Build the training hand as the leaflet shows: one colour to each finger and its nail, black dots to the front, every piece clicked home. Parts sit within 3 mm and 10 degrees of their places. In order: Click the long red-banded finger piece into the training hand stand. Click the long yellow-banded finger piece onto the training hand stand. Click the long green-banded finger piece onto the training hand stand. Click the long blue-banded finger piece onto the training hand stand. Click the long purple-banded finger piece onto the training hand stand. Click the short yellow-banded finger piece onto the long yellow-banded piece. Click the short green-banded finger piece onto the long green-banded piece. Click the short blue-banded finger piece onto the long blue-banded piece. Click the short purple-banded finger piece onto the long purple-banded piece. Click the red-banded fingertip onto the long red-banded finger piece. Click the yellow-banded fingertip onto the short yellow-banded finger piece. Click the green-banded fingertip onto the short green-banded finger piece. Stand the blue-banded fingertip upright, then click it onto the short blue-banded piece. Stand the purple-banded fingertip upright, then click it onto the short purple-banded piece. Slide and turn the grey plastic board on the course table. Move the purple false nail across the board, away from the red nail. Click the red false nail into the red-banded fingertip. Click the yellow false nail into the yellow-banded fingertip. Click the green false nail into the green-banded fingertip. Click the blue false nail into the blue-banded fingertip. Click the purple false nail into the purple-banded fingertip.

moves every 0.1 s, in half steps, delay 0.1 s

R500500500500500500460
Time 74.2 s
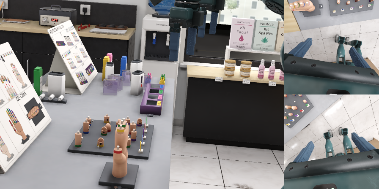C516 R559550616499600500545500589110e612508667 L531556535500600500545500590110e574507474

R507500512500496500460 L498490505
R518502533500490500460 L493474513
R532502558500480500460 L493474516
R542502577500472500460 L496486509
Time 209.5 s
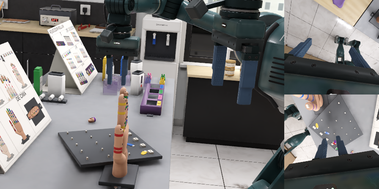C516 R487579543500600502401500510027e523526606 L541552432500600501481499598110e613504410

R480556614531526494500e506512527
R483558614536532491500e501516513
R485562613539534488500e496520502
R485564609540536485500
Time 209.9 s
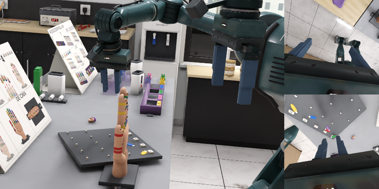C516 R483591568508597524405501531027e525530613 L541552432500600500481500598110e613504410

R487566605539536483500
R490568602538534482500
R493572591531530481500
R493574575525524484500
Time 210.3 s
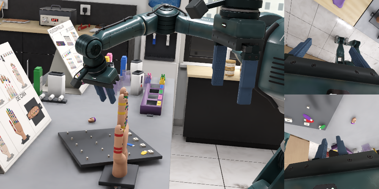C516 R480606590530584545416500555027e522538610 L541552432500600500481500598110e613504410

R493570554518518488500
R498562529511510492500
R500544512507506496500
hold
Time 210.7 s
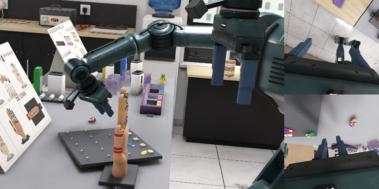C516 R479620600543576550423501564027e520551603 L541552432500600500481500598110e613504410

hold
R499500498
hold
hold
B501499500
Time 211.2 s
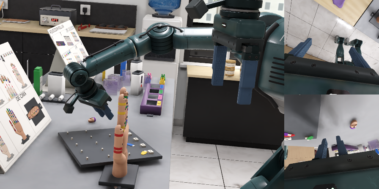C516 R479621600543575550424500565027e519553602 L541552432500600500481500598110e613504410

B509495500
B521487500
B533480500
B536478500
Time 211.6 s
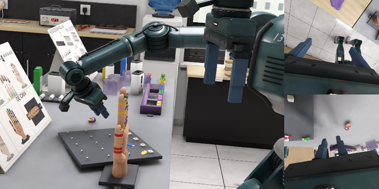C516 R473621602542575550424500565027e515553604 L535552434500600501481499598110e609504412

B531482500
B517490500
hold
hold
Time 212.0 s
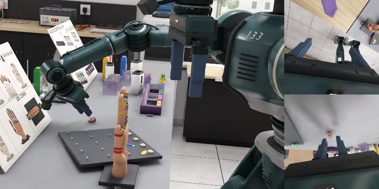C516 R460622607543575550424500565027e501553609 L522552438500600500481500598110e595504417

hold
hold
hold
hold
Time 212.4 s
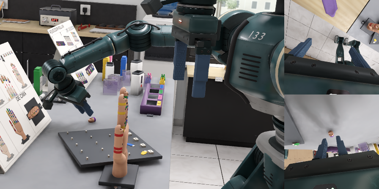C516 R462621606543575550424500565027e502553608 L524552438500600500481500598110e595504417

R505512504
R509524509
R514528513
R514524513
R512522514
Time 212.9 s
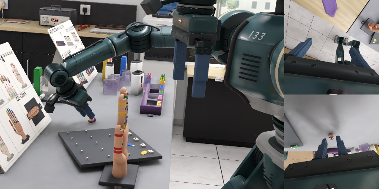C516 R463625608543575550424500565027e502555610 L523552438500600500481500598110e595504417

R511520512
R507512508
hold
R500500500
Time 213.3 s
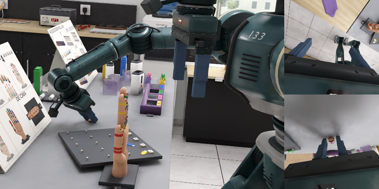C516 R465629610543575550424500565027e503556613 L524552438500600500481500598110e595504417

hold
R500500500500500500473
hold
hold
hold
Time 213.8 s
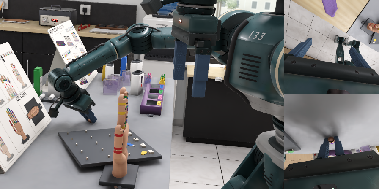C516 R465629610543575550424500565016e503556613 L524552438500600500481500598110e595504417

R500498500
R500490500
R500480500
R500466500
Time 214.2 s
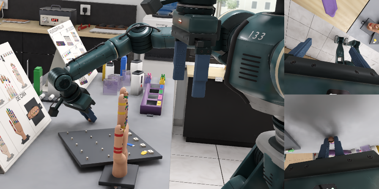C516 R465628610543575550424500565016e503556613 L523552438500600500481500598110e595504417

R500460500
R500464500
R500474500
R500486500
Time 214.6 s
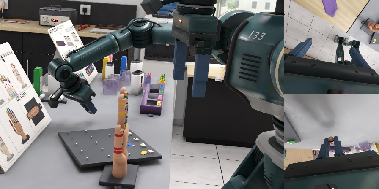C516 R465620610543575550424500565016e504552616 L524552438500600500481500598110e595504417

hold
hold
hold
R496504505477500520500e520476557
R491510505452500542500
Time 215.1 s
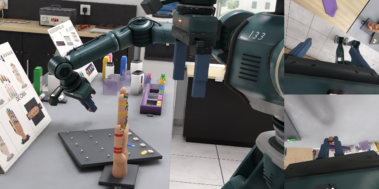C516 R465619610543575550424500565016e504551616 L524552438500600500481500598110e595504417

R489512501435502556500
R485514494431502561500
R484512491427500563500
R485510490427500563500
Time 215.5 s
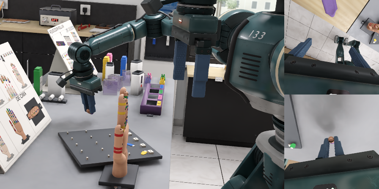C516 R463621611510599513424499565016e518546643 L524552438500600501481499598110e595504417

R485506490425500564500
R485502490429500562500
R486506496440500553500
R489512501456502540500
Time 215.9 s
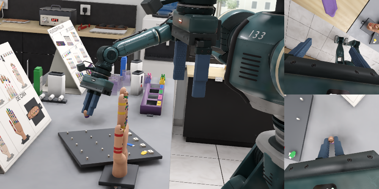C516 R460623608468587462424500565016e541551662 L524552438500600501481499598110e595504416

R494510506476502522500
hold
hold
R500502500
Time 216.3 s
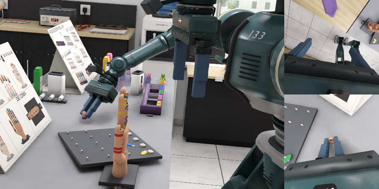C516 R458624609453569445424500565016e547554664 L524552438500600501481500598110e595504416

hold
R501510502
R501516502
R501516502501500502500
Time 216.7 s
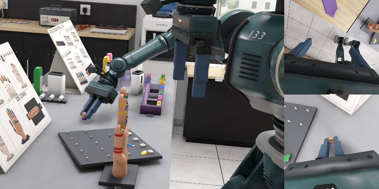C516 R459626609453569445424500565016e547554664 L524552438500600500481500598110e595504417

R500512500
R502510499
R500506500
hold
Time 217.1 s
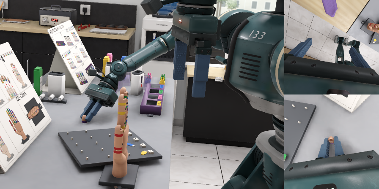C516 R459628609452569446424499565016e547555664 L524552438500600500481500598110e595504417

hold
R500504500502500499511
hold
hold
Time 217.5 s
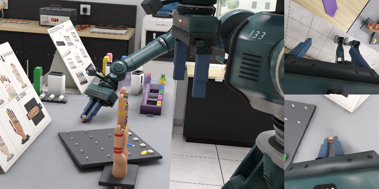C516 R459628609452569446424499565020e547555664 L524552438500600500481500598110e595504417

hold
R500486500
R500462500501498497500
R502456499506484494500
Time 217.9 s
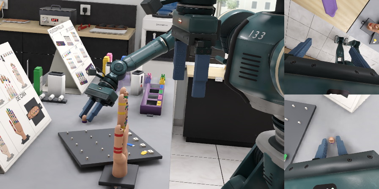C516 R459627609453570446424499565027e547555664 L523552438500600500481500598110e595504417

R505472497517462489500e475490491
R507490496524448485500e452494479
R505494497528444485500
R506498499530442488500
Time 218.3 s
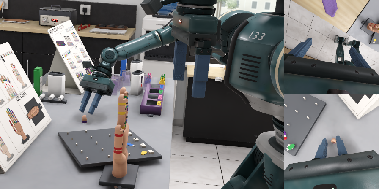C516 R460621608474580446409499541027e543553662 L523552438500600500481500598110e595505417

R504498500532442492500
R505500502531442494500
R501500502532442496500
R499500503532442501500e456486465
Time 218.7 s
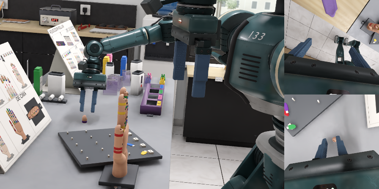C516 R461621609500592460400499499027e531552655 L523552438500600500481500598110e595504417

R496500502532442505500
R496500502530442509500
R495500503529444511500
R492502502526448513500
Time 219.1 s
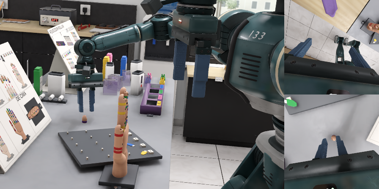C516 R460621609507599485410500457027e523550649 L524552438500600500481500598110e595504417

R489508497522452515500
R492510498516466512500
R496506497507484505500
Re497492499
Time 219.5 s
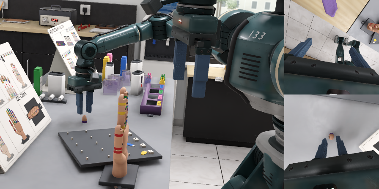C516 R458622609500600500426500432027e521549646 L524552438500600500481500598110e595504417

R500500500
hold
hold
R503516501500504500500
